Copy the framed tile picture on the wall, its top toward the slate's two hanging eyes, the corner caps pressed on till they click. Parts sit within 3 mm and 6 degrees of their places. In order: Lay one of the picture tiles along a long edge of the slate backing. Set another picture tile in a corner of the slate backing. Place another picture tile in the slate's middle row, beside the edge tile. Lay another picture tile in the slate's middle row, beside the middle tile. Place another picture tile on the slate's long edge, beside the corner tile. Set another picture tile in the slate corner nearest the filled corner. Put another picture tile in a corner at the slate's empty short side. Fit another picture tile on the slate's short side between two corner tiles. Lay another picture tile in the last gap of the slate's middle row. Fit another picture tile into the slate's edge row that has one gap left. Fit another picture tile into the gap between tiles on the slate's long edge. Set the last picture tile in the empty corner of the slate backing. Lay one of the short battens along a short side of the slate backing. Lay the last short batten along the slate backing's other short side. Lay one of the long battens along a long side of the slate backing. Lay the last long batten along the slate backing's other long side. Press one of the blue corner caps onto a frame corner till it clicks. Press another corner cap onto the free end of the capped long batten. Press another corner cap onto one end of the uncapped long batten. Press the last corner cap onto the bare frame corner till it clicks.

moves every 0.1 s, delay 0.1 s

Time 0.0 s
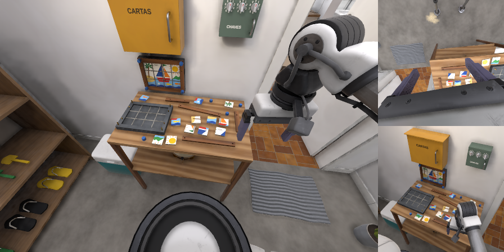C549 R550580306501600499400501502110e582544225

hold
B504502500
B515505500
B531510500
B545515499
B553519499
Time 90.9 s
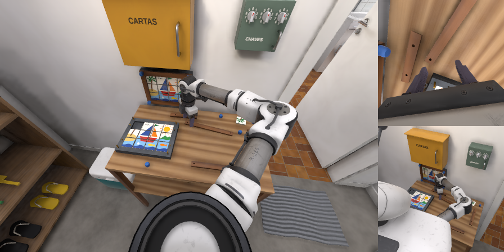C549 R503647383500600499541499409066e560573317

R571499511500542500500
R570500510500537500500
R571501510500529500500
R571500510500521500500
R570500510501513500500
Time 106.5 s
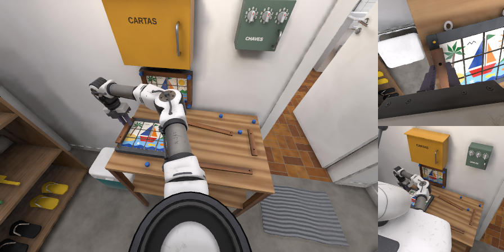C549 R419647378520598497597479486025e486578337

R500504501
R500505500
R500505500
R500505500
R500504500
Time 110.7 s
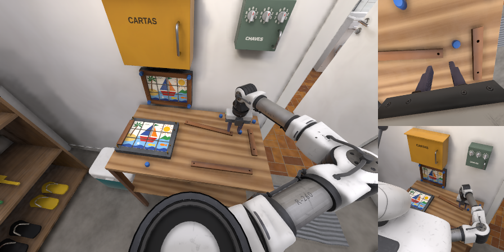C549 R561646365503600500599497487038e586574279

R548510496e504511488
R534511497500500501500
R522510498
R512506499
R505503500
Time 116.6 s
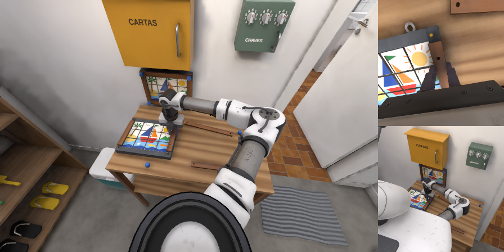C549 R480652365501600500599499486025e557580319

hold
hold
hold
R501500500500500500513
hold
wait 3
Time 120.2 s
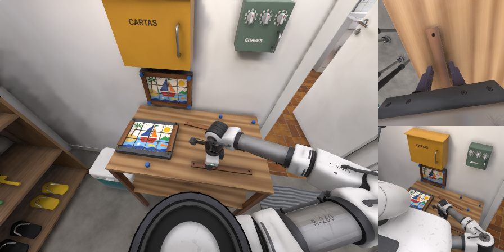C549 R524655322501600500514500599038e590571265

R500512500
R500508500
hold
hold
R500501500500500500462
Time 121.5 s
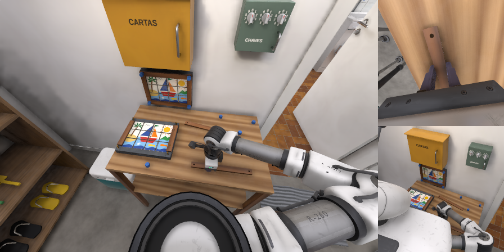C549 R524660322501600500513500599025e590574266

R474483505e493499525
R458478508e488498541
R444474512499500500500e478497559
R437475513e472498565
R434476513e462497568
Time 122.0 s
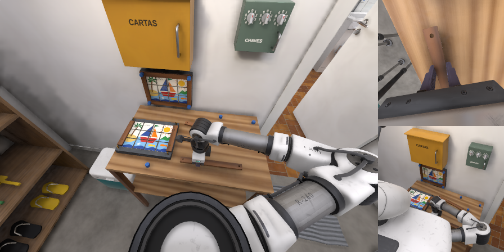C549 R508651326501600500514500599025e585573282

R433480513e457498565
R433486513e451500561
R433490514e446501556
R433496514
R433499514
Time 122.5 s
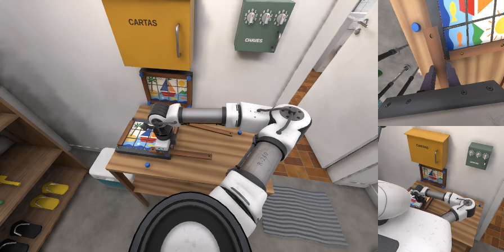C549 R474642333502600499514500599025e562572315

R434503513
R436505513
R444507512
R454507510
R467507508
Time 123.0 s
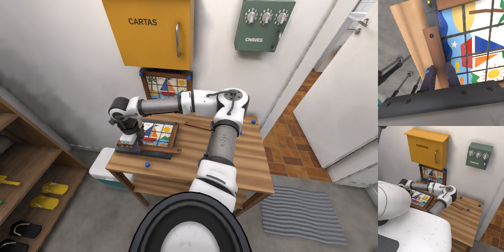C549 R444643339502600499514500599025e531574333

R478506505
R489505503
R496503501
R499501501
hold
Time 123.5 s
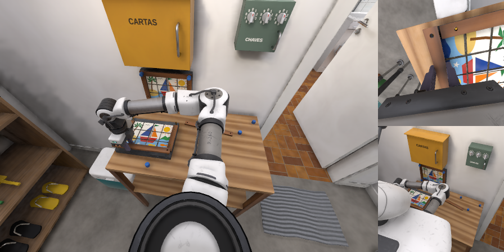C549 R431646341501600500514500599025e521576336

R500500500500501500500
hold
hold
R500501501
R500502502
R500504501
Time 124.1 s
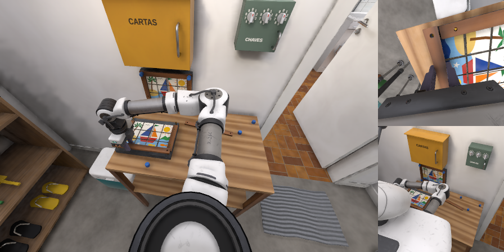C549 R431646342501600500514500599025e520576336

R500505501
R500506501
R500506501
R500507500
R500508500
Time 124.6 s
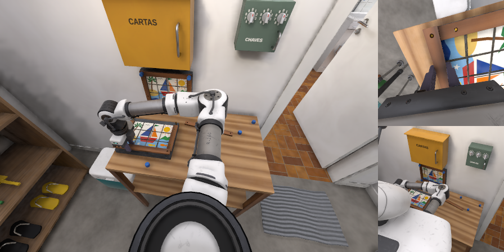C549 R431649342501600500514500599025e520577336

R501508500
R500507500
R500505501
R500503501
hold
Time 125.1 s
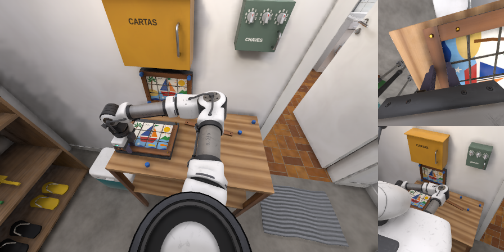C549 R431652342501600500514500599025e520579336

hold
hold
R500501500500500500513
hold
hold
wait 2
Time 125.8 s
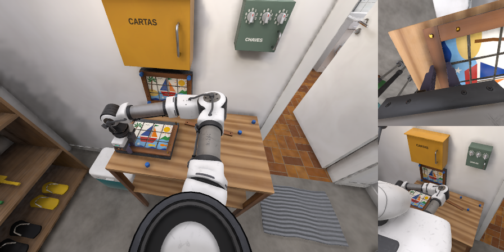C549 R431653342501600499514500599030e520579336

hold
R500498500e499501500
R500495500e500500500
R502491501e503498499
R506487503500501500500
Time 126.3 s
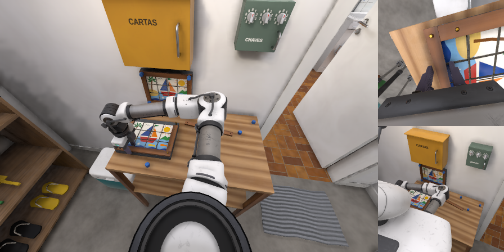C549 R431651342501600500514500599038e520579336

R516486508
R531491515500502500500
R545493523500503500500
R554497528500503500500
R558499530500503500500
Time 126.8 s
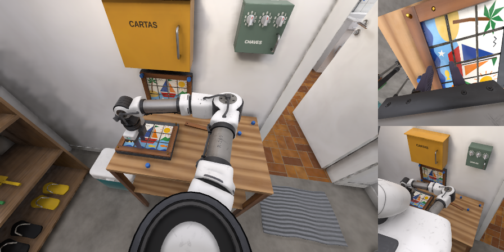C549 R445648349501600500518500598038e531578333

R560500531500504500500
R561500531501504500500
R561500531501503500500
R560500531500503500500e533502477
R559500530500504500500
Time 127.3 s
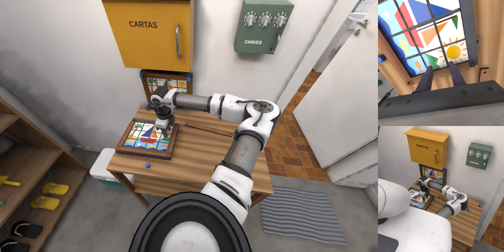C549 R476648365500600500523500597038e553576322

R559501530500504500500
R559501530501503500500
R554505528500503500500
R547509524500503500500
R536511519
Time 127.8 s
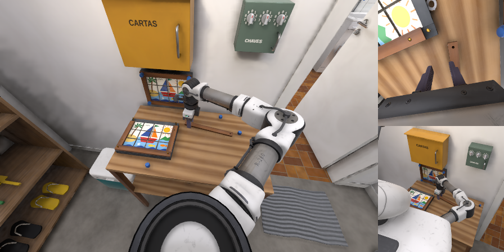C549 R505649380500600499529501596038e564577313

R525511513501501500500
R515508508501501500500
R507505504
hold
R500500500
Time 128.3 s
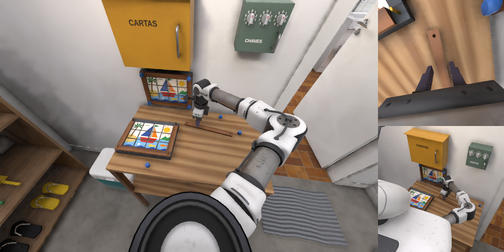C549 R514653385499600500531500595038e566579311

hold
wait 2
R500506500500500499500
R500513499
R500517499500500499500
R501516500500500499500
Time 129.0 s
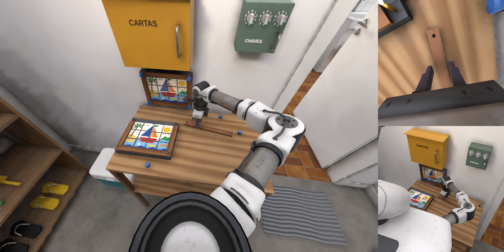C549 R515656384500600500531500595038e566580311

R501512500
R500508500
R500504500
hold
hold
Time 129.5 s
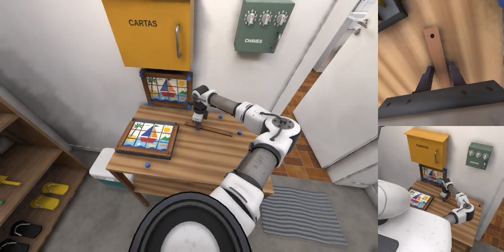C549 R515661384501600500531500595038e565582312

hold
R500500500500500500462
hold
hold
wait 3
R500497500
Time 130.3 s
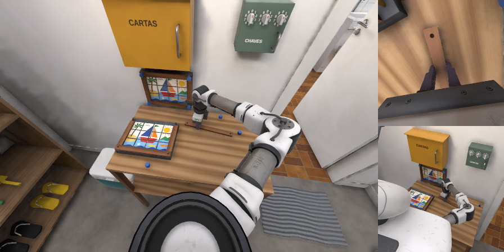C549 R515661384501600500531500595025e565582312

R500493500
R499486500
R497479499
R487474495
R473471491500499500500
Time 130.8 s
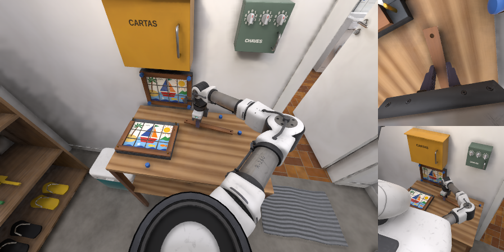C549 R514654384501600500531500595025e565580311

R455474487499497500500
R441477485499496500500e480492518
R432485486500495500500
R430491490500495500500
R431497497500495500500
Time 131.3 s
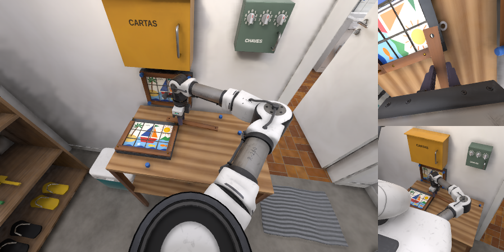C549 R487643378501600500525499597025e558574318

R433502505500496500500
R434506512500496500500
R436507518500496500500
R441506520500496501500
R449505521500496501500
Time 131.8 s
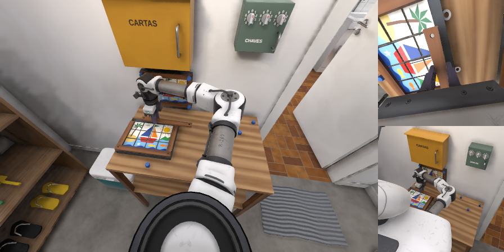C549 R454645383502600499518500598025e532575333

R461503518
R474501514501498500500
R486501509
R494501505
R498501502
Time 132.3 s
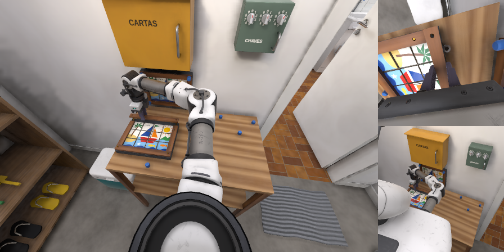C549 R438646389502600500514500599025e512578338

hold
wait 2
R500501500
R500503500
R500504499
R501505499
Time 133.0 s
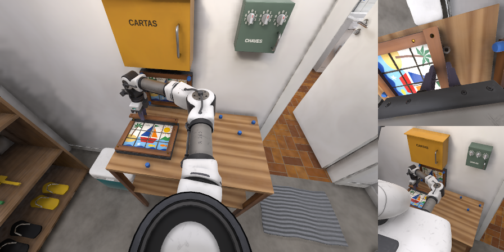C549 R438647390501600500514500599025e511578338

R501506500
R500507500
R499508500
R500509500
R500509500
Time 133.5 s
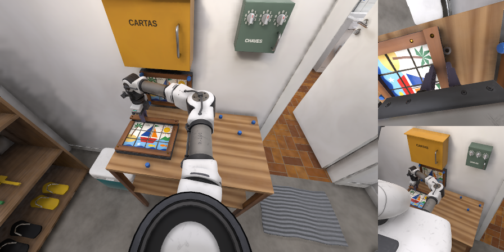C549 R438650389501600500514500599025e511580338

R501508500
R500506500
hold
R500501501
hold
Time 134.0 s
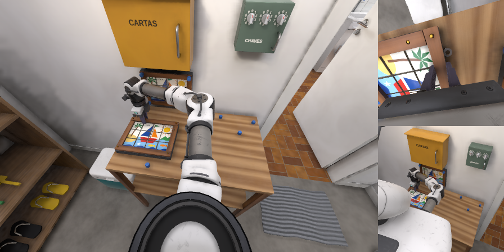C549 R438654389501600500514500599025e511581338

hold
R500500500500500500510
R501500500501500500509
hold
R500500500
hold
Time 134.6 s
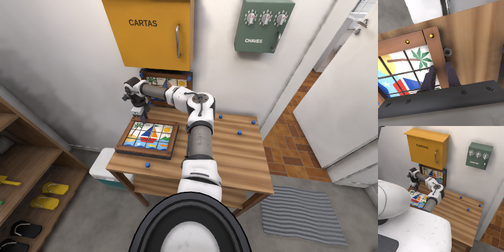C549 R438654389501600500514499599025e511581338

hold
R500498500
R500495500
R500491500
R501488500
R508488499
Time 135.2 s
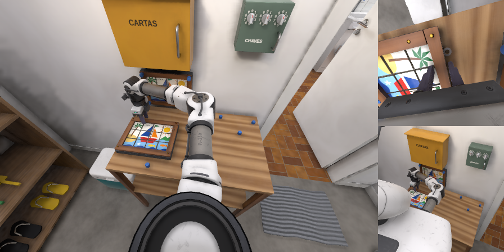C549 R438652389501600501514499599034e511580338

R519490497
R534494495499501500500
R550497493
R561500493500502500500
R566500492500502500500e556501481
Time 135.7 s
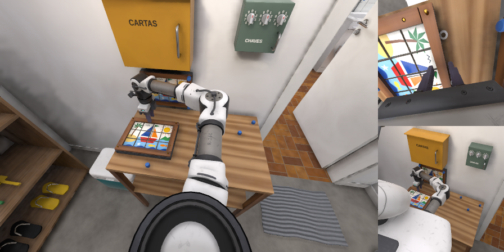C549 R451648388501600500515500599034e524577335

R567500492
R568501493499502500500
R568500495500502500500
R568500495
R568500497500501500500
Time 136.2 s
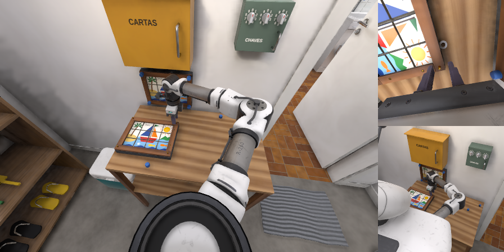C549 R485647384501600500518500598034e551577323

R568501498500502500500
R568501499
R568500500500502499500
R569500502
R569500504500502500500
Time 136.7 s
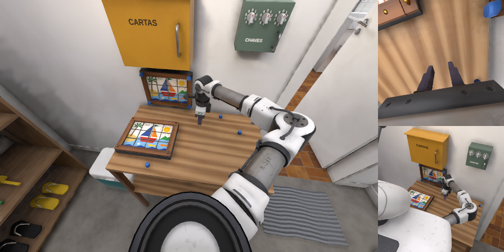C549 R520647383500600500521499598034e569575308

R569500505
R569499506500502500500
R569499507
R569500508500502500500
R569500509
